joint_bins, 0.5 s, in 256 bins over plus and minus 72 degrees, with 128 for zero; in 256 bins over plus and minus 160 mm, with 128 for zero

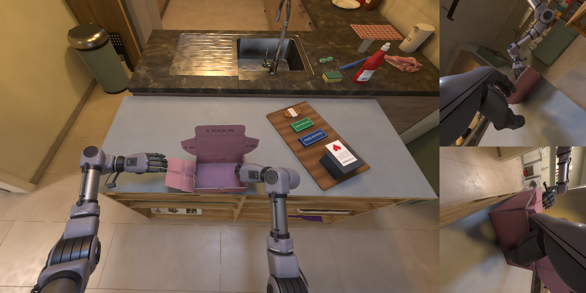R joints 12 -7 97 36 -80 -110, 554 -109 867, 64 8 -76, -15 99 -2, 5, tips 16 39 123, 22 60 125, 5 58 125, -12 57 121, -31 61 109. L joints 31 24 59 97 -96 -104, 545 256 904, 23 -61 -76, 13 79 -59, 51, tips 15 -13 125, 23 -80 125, 5 -78 125, -14 -80 122, -35 -81 109. Torso joints 498. Base. Head 0 58. Camera 229 0 1597, 53 0 -85, 0 -100 0

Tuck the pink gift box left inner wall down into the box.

128 128 128 128 128 128 0 128 128 128 128 128 128 128 128 128 128 128 128 128 128 128 126 120 138 135 131 140 145 128 128 128 128 128 129 128 127 128 128 128 128 128 128 128 128 128 128 128 128 128
